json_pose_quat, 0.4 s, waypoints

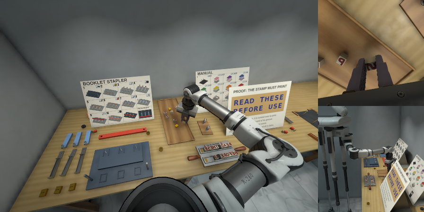R 721 -119 861, 0 -1 -100, -39 -92 1, 19. Base. Camera 252 7 1419, 72 6 -69, 8 -100 0
{"arm": {"position": [0.721, -0.119, 0.861], "rotation": [0.003, 0.980, -0.199, 0.002], "gripper": 0.019}, "base": [0.000, 0.000, 0.000]}

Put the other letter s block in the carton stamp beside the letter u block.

{"arm": {"position": [0.658, -0.155, 0.870], "rotation": [0.001, 0.992, 0.128, -0.003], "gripper": 0.000}}
